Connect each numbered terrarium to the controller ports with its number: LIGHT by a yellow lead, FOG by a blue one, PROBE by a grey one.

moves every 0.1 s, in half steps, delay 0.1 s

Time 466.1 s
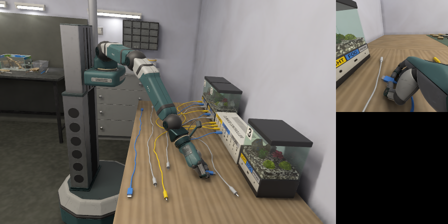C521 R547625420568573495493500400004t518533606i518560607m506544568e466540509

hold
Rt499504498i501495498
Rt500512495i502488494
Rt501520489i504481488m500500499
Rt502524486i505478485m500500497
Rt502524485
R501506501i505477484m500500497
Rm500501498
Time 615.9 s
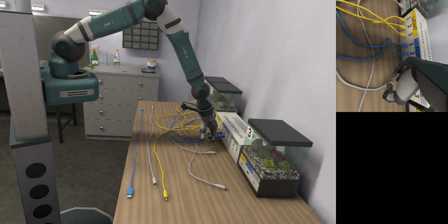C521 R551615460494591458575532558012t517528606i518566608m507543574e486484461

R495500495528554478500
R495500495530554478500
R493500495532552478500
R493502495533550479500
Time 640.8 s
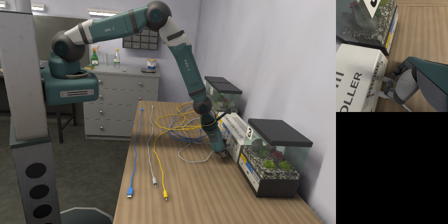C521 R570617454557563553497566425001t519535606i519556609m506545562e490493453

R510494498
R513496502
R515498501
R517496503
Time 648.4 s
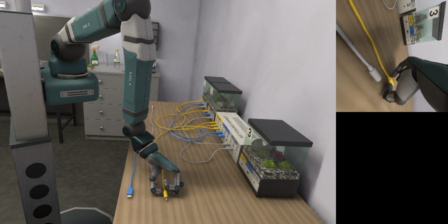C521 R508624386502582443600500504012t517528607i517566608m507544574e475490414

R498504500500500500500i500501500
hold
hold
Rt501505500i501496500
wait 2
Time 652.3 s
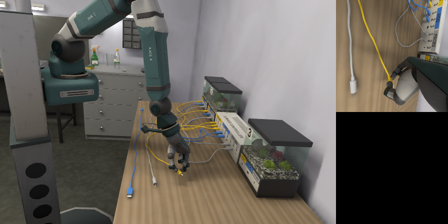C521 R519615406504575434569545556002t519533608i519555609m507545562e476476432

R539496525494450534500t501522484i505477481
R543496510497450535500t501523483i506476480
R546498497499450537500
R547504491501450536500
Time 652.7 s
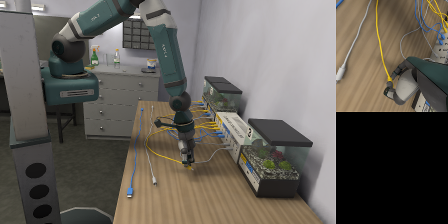C521 R528614412511574434530561573002t519533608i519555609m507545562e479478437

R547514489505448536500
R551518492506448533500
R559518499508448531500
R565518510509450527500
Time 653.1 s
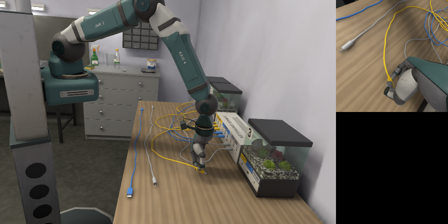C521 R539616410515579441484561577002t519533608i519555609m507545562e485489436

R571520519510454522500
R565518520507466517500
R548514515506480509500
R528508509503490504500
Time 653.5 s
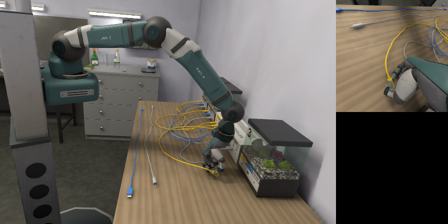C521 R553621414518586452450550570002t519533608i519555609m507545562e492508438

R513502504t500521484i505477481
Rt499517487i504480484m500500499
Rt499513490i504483488m500501498
R500500500500500500500t498509493i503487491
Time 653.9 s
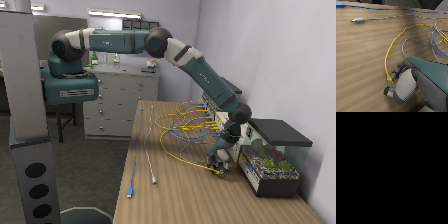C521 R556622415519587454446548569002t519533608i519555609m507545562e494514439

Rm499500500
Rm500499501
hold
Rt498508495i502489493
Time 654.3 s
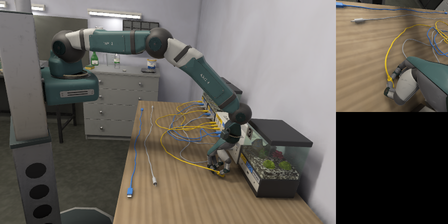C521 R556622415519587454445548569002t518533608i519555609m506545561e494514439

Rt500503499i501496498
R500500498500500502500t500499500i499501500m500501499
Rt502496501i498503500
R500498500t501494500i499505500
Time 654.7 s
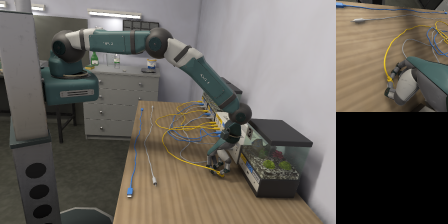C521 R556622415518587454445548569002t517533607i521555609m507545562e494514439

R496492501t499490500i498513498m500499505
R494484501t499496499i498510499m500498508
R494474499500502498500t499500499m500498510
R496466499498506498500i500501500m500499508
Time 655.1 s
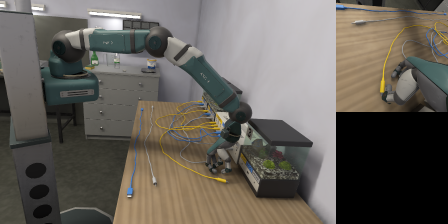C521 R556620415518587454445548569016t518524608i518566608m507545565e493512439

R500470502495516495500m500500506
R507480503492528491500
R505492503491542487500
R501500504491552483500
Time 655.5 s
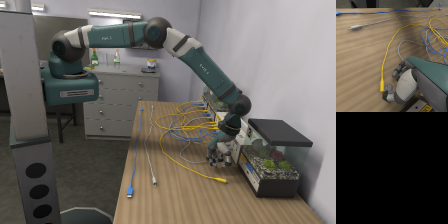C521 R556614415516585449456552573013t517527607i517567608m507544574e492506439

R501500504492556479500
R499500504494558479500
R498500502496558478500
R498502500498558478500
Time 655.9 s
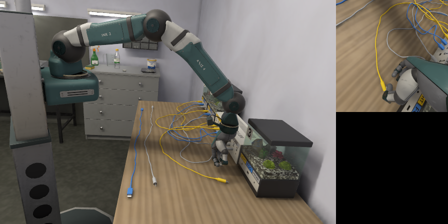C521 R556614415504580440495560580013t517527607i518567608m507544574e491500440

R500500500500558478500
R498500502502558477500
R498500500504558477500
R498502500506558477500
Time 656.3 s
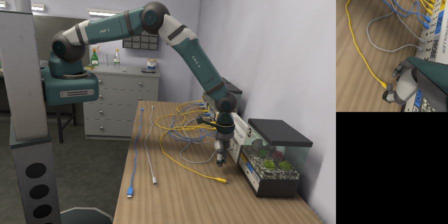C521 R555614416491580441538558572013t517527607i518567608m507544574e489495440

R498502500508556476500
R498502500510556476500
R498500498512556475500
R496500499514556475500
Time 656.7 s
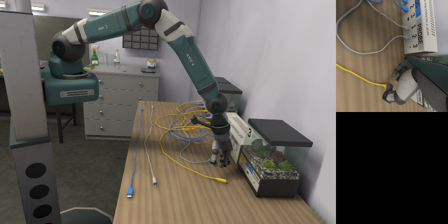C521 R554615416483586452574544551013t517527607i518567608m507544574e487491439

R496498499516554475500
R495498497517554472500
R493500497519552472500
R493500497521552472500
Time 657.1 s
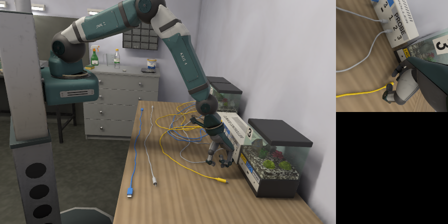C521 R553615416484594469595523519013t517527607i518567608m507544574e485487437

R493500497523550471500
R491502498523550471500
R491502498525548471500
R491502498527548470500
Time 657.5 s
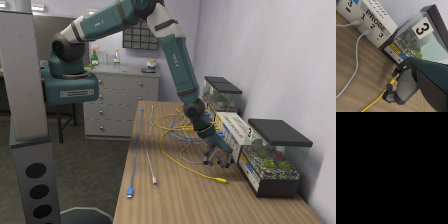C521 R552615416497599490599502484013t517527607i518567608m507544574e484485436

R491502498529546470500
R489504496529544468500
R489504496530542468500
R489504498532542465500
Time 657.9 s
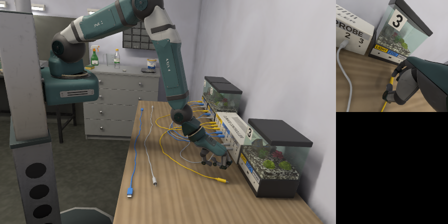C521 R551616416519598508586488451013t517527607i518567608m507544574e484487434

R489504498534540465500
R489506498534538465500
R491506498534534467500
R492506500532530467500
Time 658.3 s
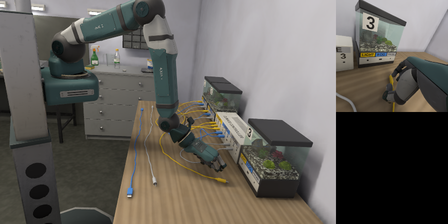C521 R550616416547585522564485425013t517527607i518567608m507544574e485491431

R494506499526522475500
R496504499515514485500
R498502498507506493500
hold
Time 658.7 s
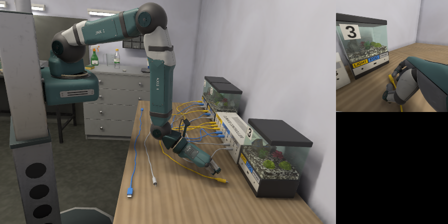C521 R550616416565570528548490413013t517527607i518567608m507544574e487497430

hold
R500500500500500500500
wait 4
R500500502
hold
hold
hold
R520508486500502500500t499495500i499505500
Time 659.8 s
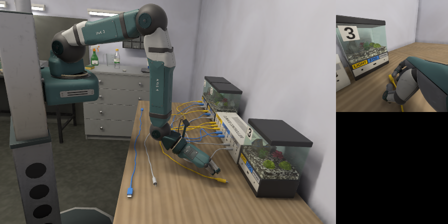C521 R550616417566569528547490412013t517527607i518567608m507544574e487498430

R537514472
R539520470500502500500
R528522476500502500500
R515522485
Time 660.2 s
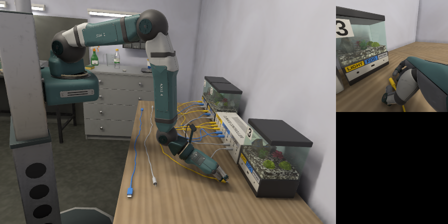C521 R556620412567569527546491412020t517522607i517572608m507544574e488502429

R507522493
R502518498
R500514498
hold
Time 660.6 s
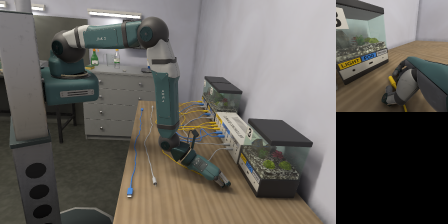C521 R558624411567569527546490412021t517522607i517572608m507544574e489507428

R500504500
R500504500
hold
R500504500500500500500
hold
Rt500504500i501495500
hold
Rt500504500i501495500
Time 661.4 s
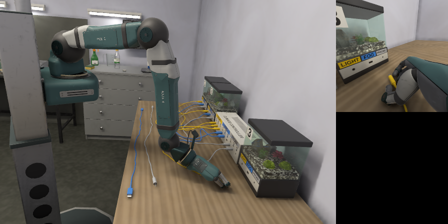C521 R558625411567569527546491411018t518524606i517570608m507544574e489507428

Rt499503500i500495500
Ri500495500
Rt499502500i501495500
Rt499503500i501495500
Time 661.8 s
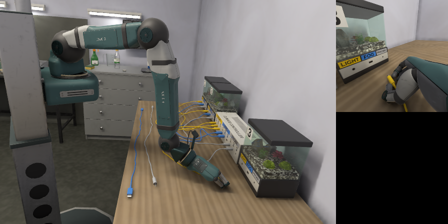C521 R558625411567569527545491411012t519527606i518564608m507544574e489507428

Rt499504500i501495500
Rt499504500i500495500
Rt499500500i500499499
Rt499508496i501492495m500500499
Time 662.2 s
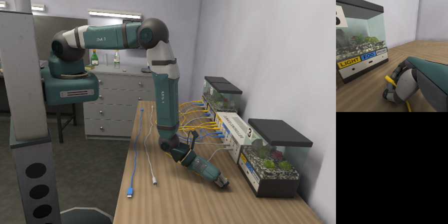C521 R558625411567569527545491411007t519530607i518558608m507544574e489507428

Rt501517491i504485489m500500497
Rt502523487i505480485
Rt502520489i504483488m500500497
Rt502521488i504481488m500500497
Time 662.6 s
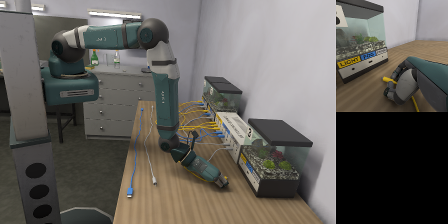C521 R558625411567569527545491411002t519533605i519556606m507544571e489508428

Rt501517491i503484491m500500497
Rt502518489i504482488m500500497
R502500500t502521486i505479484m500500497
R500494500m500500497
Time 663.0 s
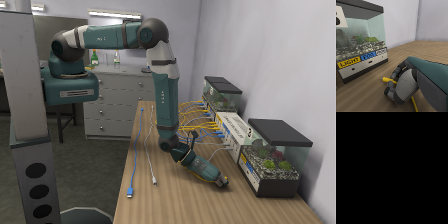C521 R558625410567569527545491411001t519534606i519556608m507544568e489507428

R500486502502500500500t502524484i505477483m500500497
R503472506509502502500t502520487i505479486m500500497
R509464513516506507500t502516490i504482489m500500497
R514460522529510515500t501513493i503486491m500500497
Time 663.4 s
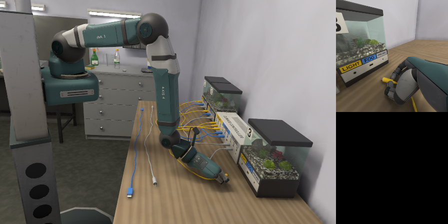C521 R558621411566569529544495410000t518534607i518556609m507544564e488504428

R518464531541516521500t501511494i503488492m500501498
R523472536546520526500t501512493i503487491
R528486541546524530500t502515491i504484489
R530502541543526533500t502517489i504482487
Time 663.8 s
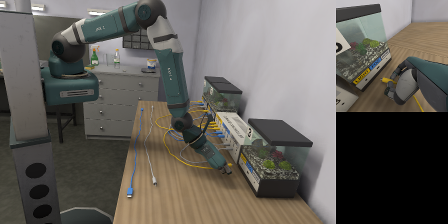C521 R562614418560569541531528409001t518534607i518555609m507545562e486492433

R530514539537526532500t503520487i505481485m500500501
R522516528525520524500t502522486i505479483
R514512520515512515500t503524483i506477480
R508506509508506509500
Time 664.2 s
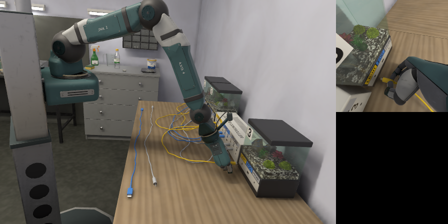C521 R567616426554569548508553415001t518534607i519555609m507545562e487492438

R503504504t503521487i505480484
Rt502517490i504483487m500501498
Rt501513492i503486490
R500500500500500500500t501511493i503488491m500501499
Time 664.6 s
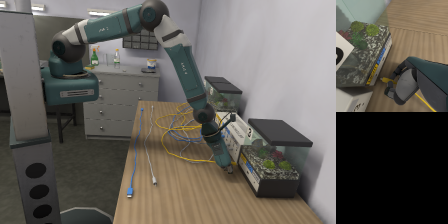C521 R568617427553570549505555416001t518534607i519555609m507545562e488493439

Rm500500501
R500500500500502498500
R504500499504510489500
R506502499506518480500
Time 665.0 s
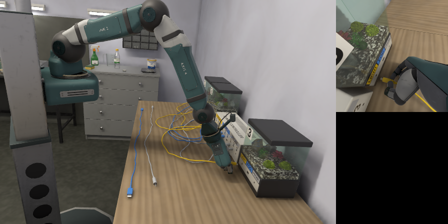C521 R568617427555569548505555417002t518534607i518556609m507546562e488493439

R508502500505514485500
R510500500
R510498500
R510498500
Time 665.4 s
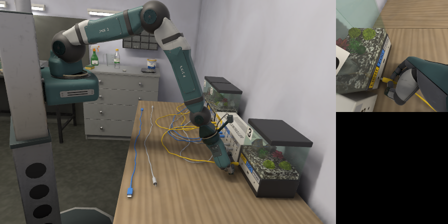C521 R571617427564562545503557418002t518534607i518556609m507546562e489495439

R510500500
R510500500
R508500500
R508500500500500498500t502512494i503486491
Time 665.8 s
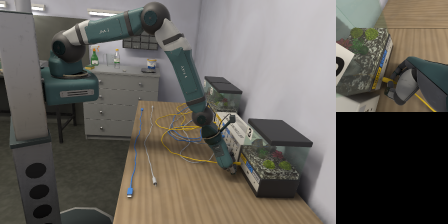C521 R572617427564562546503557418002t518534606i518556609m507546562e489496439

Rt502515492i504484489
Rt502517490i504482487
Rt503519488i505480485
Rt503522486i505479483
Rt504524485i506477481
R508498498
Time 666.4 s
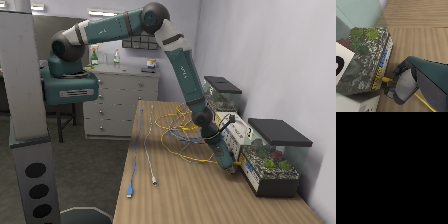C521 R573617427564562546503557418002t518534606i519556608m507546562e489496439

R510498500
R513498502
R516496501500498500500
R518496501
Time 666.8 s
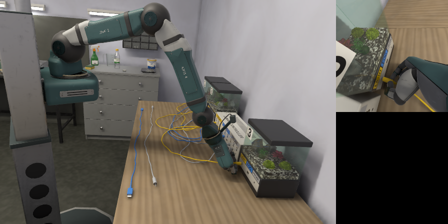C521 R573617427564562546503557418001t518534607i519555608m507546562e489496439

R521496502
R519496503
R519494503
R521494502
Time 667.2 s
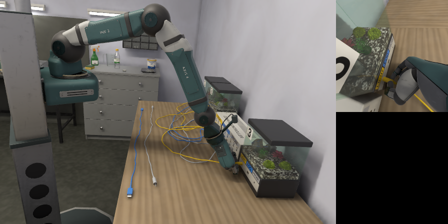C521 R574617427563562546503557418001t518534607i519556608m507546562e490497440

Rt503524483i506477482
R511496502
R500494502
Rt504522485i506476480
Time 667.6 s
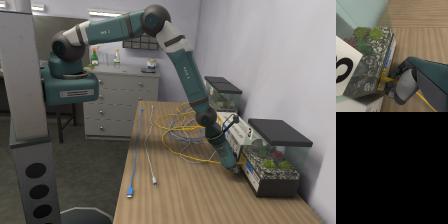C521 R575617427564562546503558418000t517536606i518556609m507546562e490497440

hold
hold
hold
hold
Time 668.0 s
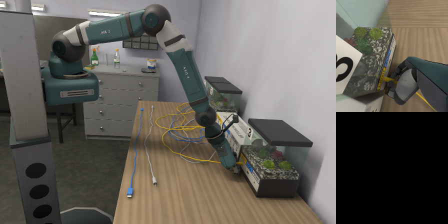C521 R575617428564562546503557418000t518536606i518556609m507546562e490497440

hold
R508496500
R515496501500500500500
R517494503
R519494503
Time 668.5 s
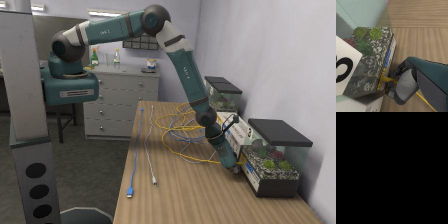C521 R575617427563562546503558418000t517536606i518556609m507546562e490497440

hold
hold
R511496502
R504496501
hold
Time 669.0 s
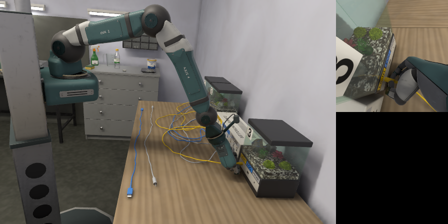C521 R575617427563562546503558419000t517536606i518556609m507546562e490497440

hold
R502498502500500500500t503517489i505481486
R498500500t501506497i502493496
Rt500499500i500501500
R498498500t500497500i500503500
R498496500t500494501i499505500
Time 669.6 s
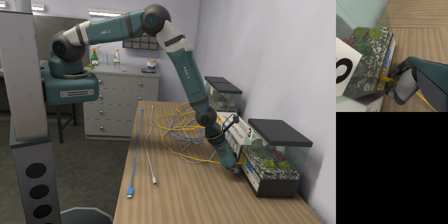C521 R575617427564562546502558418001t517536606i519557609m507546562e490497440

R496496501t499490500i498511498m500499505
R492492500t500493501i498511497m500499506
R487486498t500497500i499506498m500498508
R478474500500502500500i500500499m499499507
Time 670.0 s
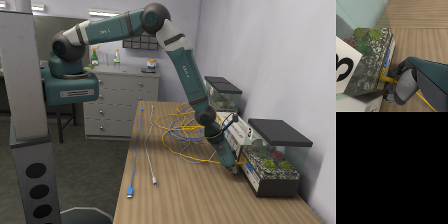C521 R574616428564562546503558418014t517527606i517567608m507545566e489496440

R467464506500500500500i500497501
R458460524498494498500m500500504
R454466549495488497500m500500502
R453478582493478495500
